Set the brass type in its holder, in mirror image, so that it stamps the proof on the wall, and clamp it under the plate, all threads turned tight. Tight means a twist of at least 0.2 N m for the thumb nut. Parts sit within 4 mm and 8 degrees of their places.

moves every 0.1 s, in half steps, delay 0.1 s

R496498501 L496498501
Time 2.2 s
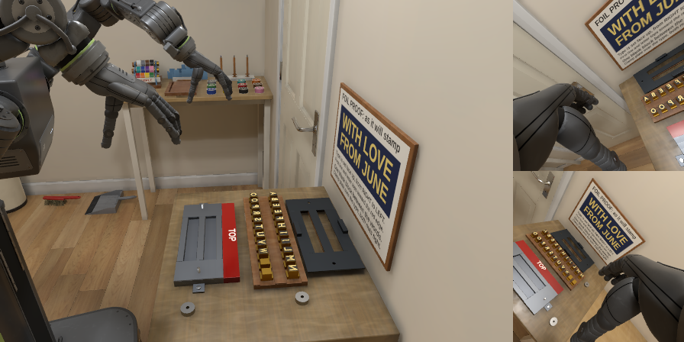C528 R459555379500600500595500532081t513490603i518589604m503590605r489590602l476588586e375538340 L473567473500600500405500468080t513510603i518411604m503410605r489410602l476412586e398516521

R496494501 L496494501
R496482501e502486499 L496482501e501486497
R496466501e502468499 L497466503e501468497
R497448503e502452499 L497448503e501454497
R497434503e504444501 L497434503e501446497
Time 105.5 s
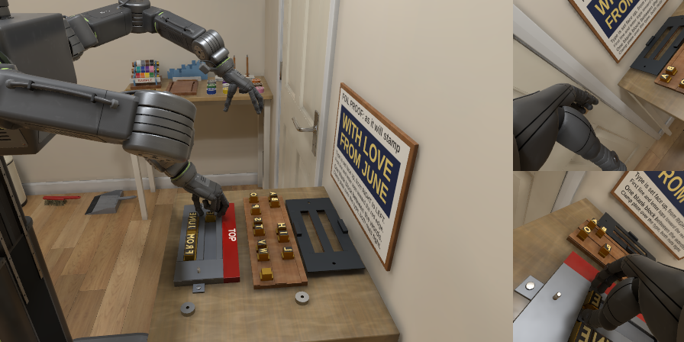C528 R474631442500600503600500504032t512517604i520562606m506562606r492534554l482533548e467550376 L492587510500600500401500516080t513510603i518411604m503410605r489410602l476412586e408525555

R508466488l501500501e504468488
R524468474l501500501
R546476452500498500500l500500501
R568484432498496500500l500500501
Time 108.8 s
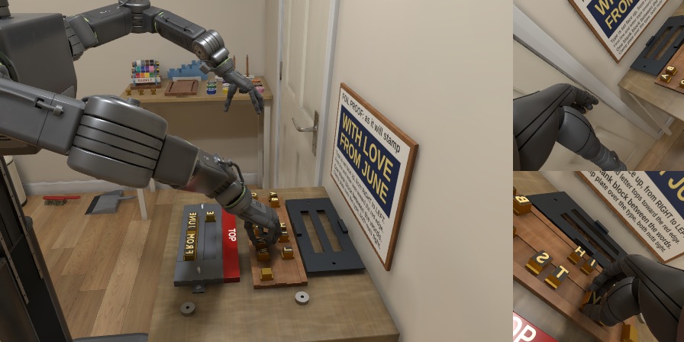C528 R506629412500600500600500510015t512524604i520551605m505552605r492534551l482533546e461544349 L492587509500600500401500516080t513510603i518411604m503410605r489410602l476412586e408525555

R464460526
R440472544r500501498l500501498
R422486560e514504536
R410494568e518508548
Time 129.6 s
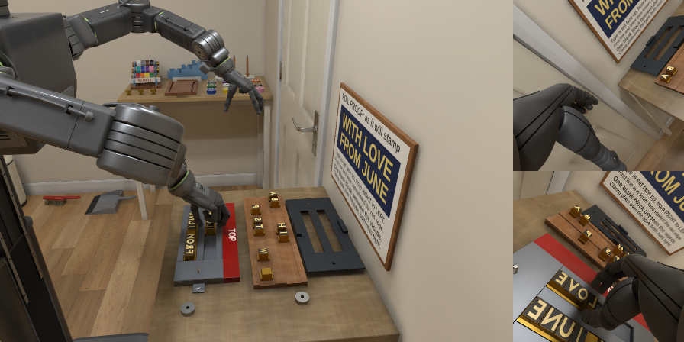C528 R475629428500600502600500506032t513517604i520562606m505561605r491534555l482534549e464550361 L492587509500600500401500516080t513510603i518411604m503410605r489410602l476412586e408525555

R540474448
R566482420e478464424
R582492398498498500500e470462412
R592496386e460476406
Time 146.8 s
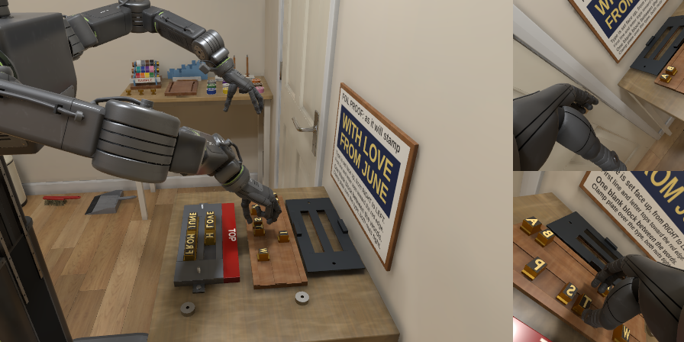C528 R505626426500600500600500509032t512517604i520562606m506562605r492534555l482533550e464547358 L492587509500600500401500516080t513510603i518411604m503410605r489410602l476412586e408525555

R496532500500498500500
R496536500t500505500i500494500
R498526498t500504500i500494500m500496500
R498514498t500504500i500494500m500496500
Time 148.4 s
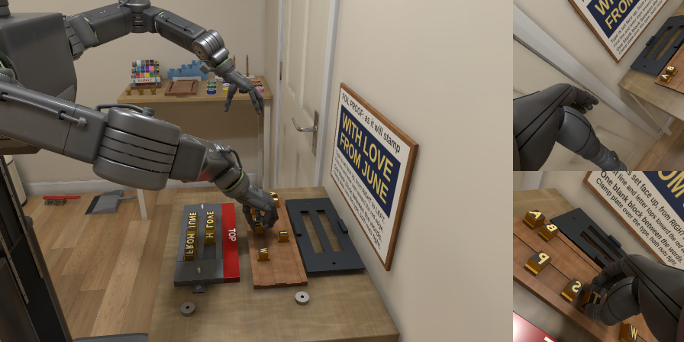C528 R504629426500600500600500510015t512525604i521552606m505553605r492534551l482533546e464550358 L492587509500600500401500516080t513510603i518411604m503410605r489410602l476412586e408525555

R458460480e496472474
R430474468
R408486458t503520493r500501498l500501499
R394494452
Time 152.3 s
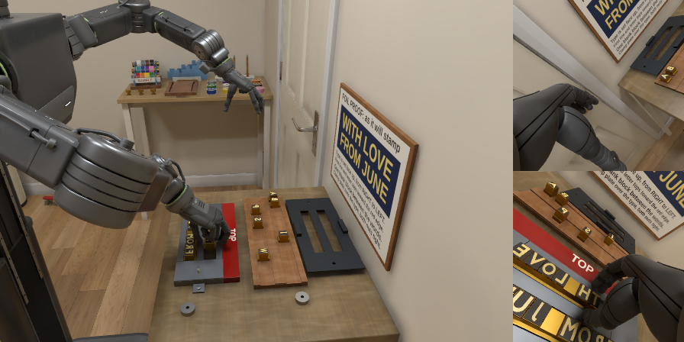C528 R476632415501600502600499500032t513517605i520562605m505562605r492534553l482533547e458555346 L492587509500600500401500516080t513510603i518411604m503410605r489410602l476412586e408525555

R498490498l501500502
R498482498e504484498
R498470498l500500501
R508466500l500500501
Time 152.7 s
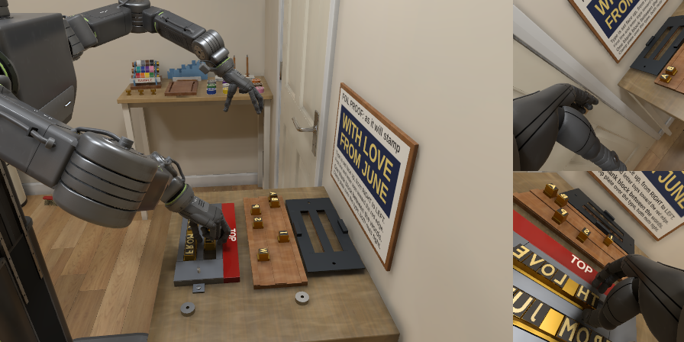C528 R477631415501600502600499500032t513517605i520562605m505562605r492534555l482533549e458554345 L492587509500600500401500516080t513510603i518411604m503410605r489410602l476412586e408525555

R530468504500498500500
R560476506500496500500
R590486510500494500500e512472514
R612492512500494500500e516474524
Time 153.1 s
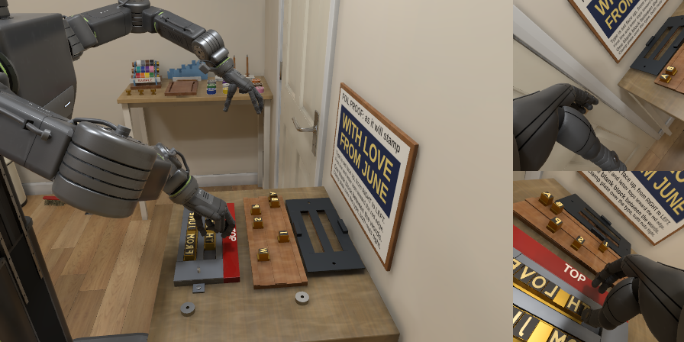C528 R481626415501600502600499501032t513517605i520562605m505562605r492534555l482533550e459550345 L492587509500600500401500516080t513510603i518411604m503410605r489410602l476412586e408525555

R622496514498492500500e518480532
R626496514498492500500e520488542
R626496514498492500500e520490546
R618496514e518492546
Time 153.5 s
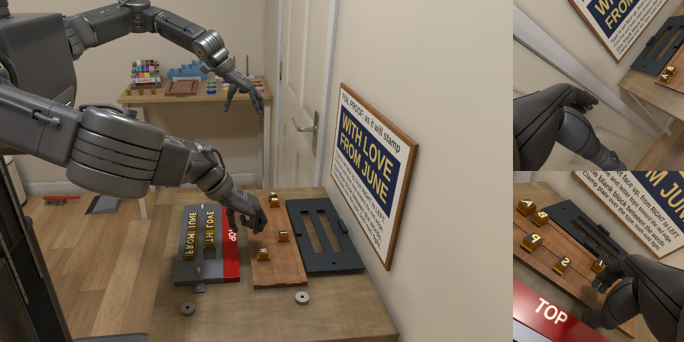C528 R499626417500600501600500505032t513517605i520562605m505562605r492534555l482533550e461547350 L492587509500600500401500516080t513510603i518411604m503410605r489410602l476412586e408525555

R602498512500494498500
R574500508
hold
R516500500
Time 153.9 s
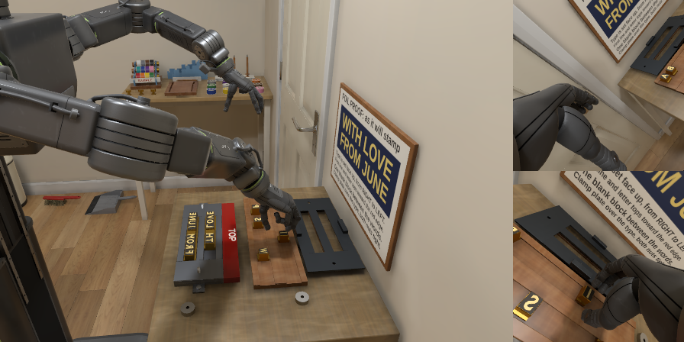C528 R515625419499600500600501508032t513517605i520562605m505562605r492534555l482533550e464546356 L492587509500600500401500516080t513510603i518411604m503410605r489410602l476412586e408525555

hold
hold
hold
hold
R498518500500498500500t500505500i500496500m500495500
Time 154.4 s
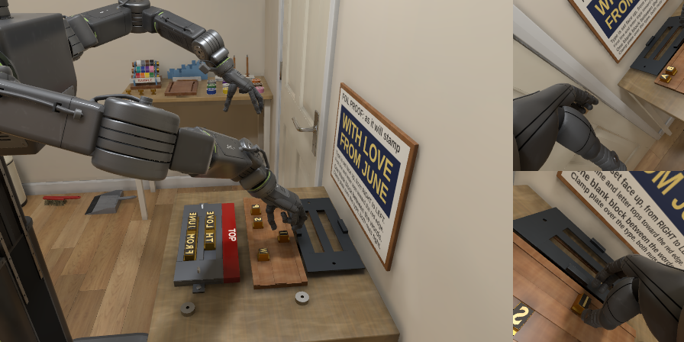C528 R519625420500600500600500509032t513517605i520562605m505562605r492534555l482533550e464546358 L492587509500600500401500516080t513510603i518411604m503410605r489410602l476412586e408525555

R496532502
R496534502t500505500i500496500
R496526500500498500500t500505500i500496500m500495500
Rt500504500i500496500m500495500
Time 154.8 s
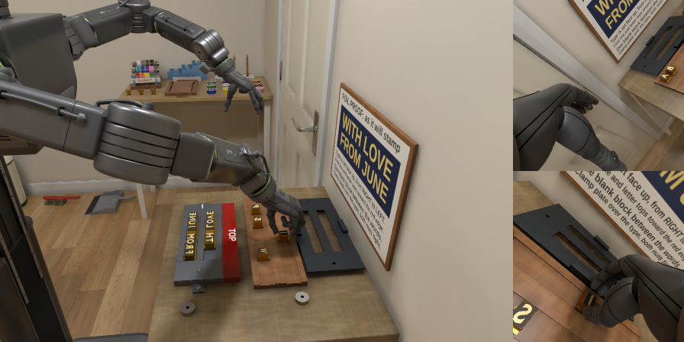C528 R519629420500600500600500509023t513521605i520558605m505557605r492534555l482533550e464549359 L492587509500600500401500516080t513510603i518411604m503410605r489410602l476412586e408525555

Rt500504500i500496500
Rt500499500i500496500m501500500
Rt500502499i500501500m500499499
Rt500510497i499497499m500495498r500500499l500500499
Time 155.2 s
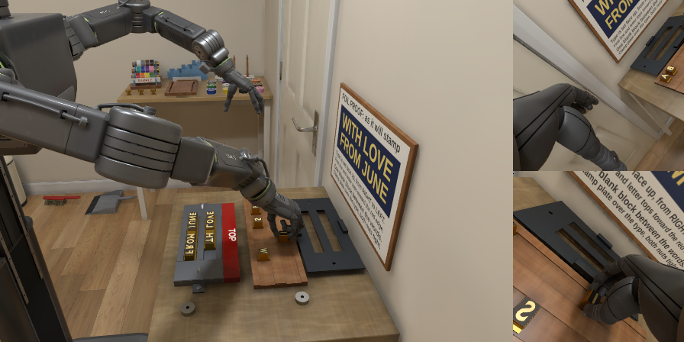C528 R519631420500600500599500510018t513524605i520555605m505554605r492534555l482533550e464550359 L492587509500600500401500516080t513510603i518411604m503410605r489410602l476412586e408525555

Rt501518494i499494498m500492497r500500497l500500498
Rt502521493i499490497m500490496
Rl501500498
R498492498m499490496r500500498l501500498
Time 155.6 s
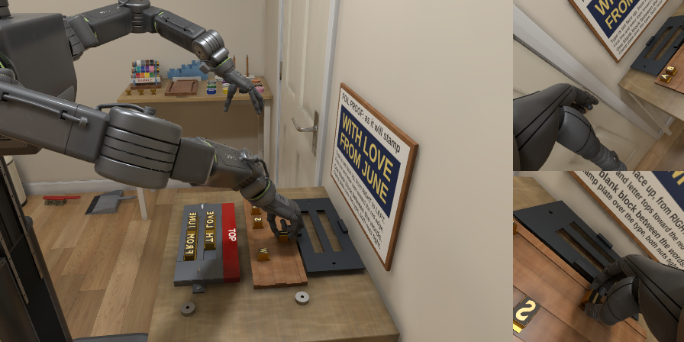C528 R519631420500600500599500510015t513526604i520554605m506553605r492534553l482533548e464550359 L492587509500600500401500516080t513510603i518411604m503410605r489410602l476412586e408525555

R498484498r500500498
R498470498r500500498l500500498
R494458498r500500498l500500498e502470492
R476456494
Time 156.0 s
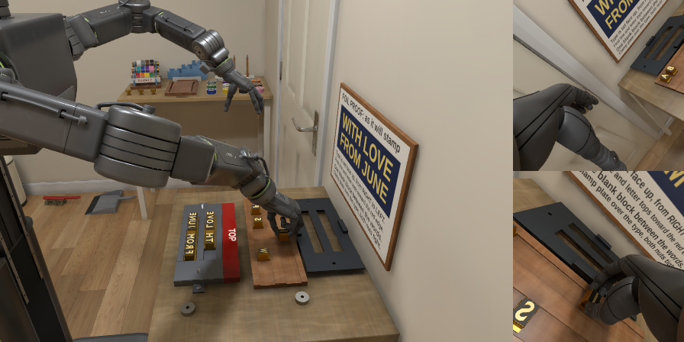C528 R518629420500600500599500510015t513526604i520554605m505553605r492534551l483533546e464549358 L492587509500600500401500516080t513510603i518411604m503410605r489410602l476412586e408525555

R452462488r500500498l500500498
R422474478
R398484472e480488444
R382492466r499501499l500501499e476496442
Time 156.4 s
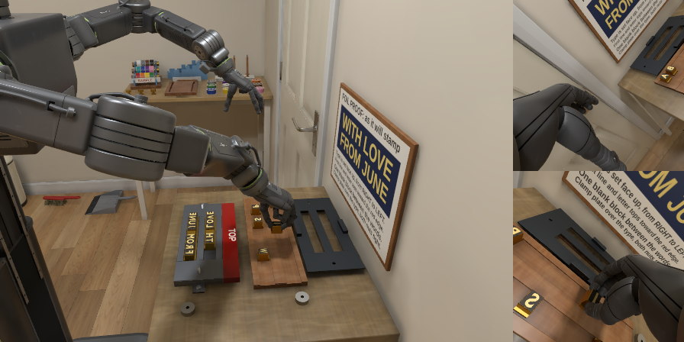C528 R513623419500600500599500510015t513526604i520554605m505553605r492533549l482533544e463545353 L492587510500600500401500516080t513510603i518411604m503410605r489410602l476412586e408525555

R374496466e474498442
R370498466e472508446
R372502466e472512452
R388510470r500501499l500501499e476518464
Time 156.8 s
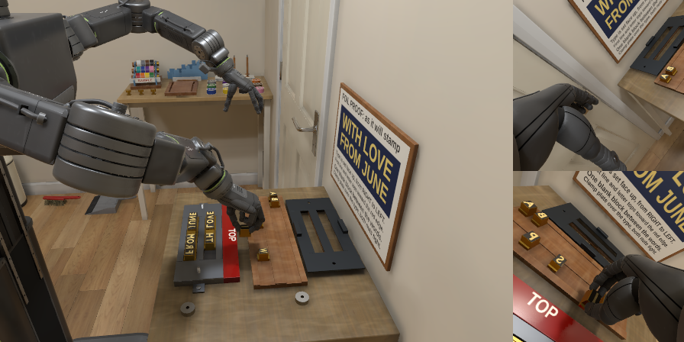C528 R494622414500600500599500510015t513526604i520554605m505553605r491534548l482534543e459544344 L492587509500600500401500516080t513510603i518411604m503410605r489410602l476412586e408525555

R408518476e482520476
R438518484
hold
hold
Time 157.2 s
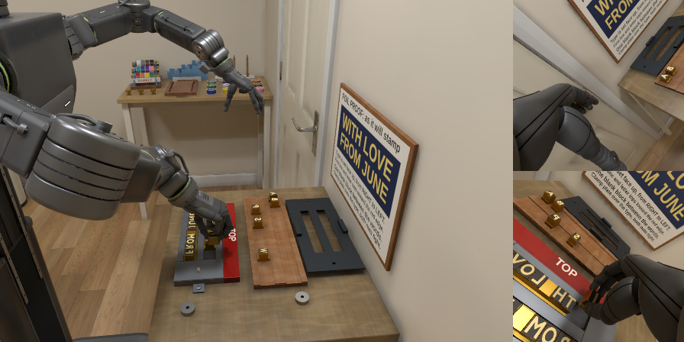C528 R478625410500600500599500510015t513526604i520554605m505553605r492535547l482535542e456547339 L492587509500600500401500516080t513510603i518411604m503410605r489410602l476412586e408525555

hold
hold
hold
R496510500500498500500
R496520500500494500500
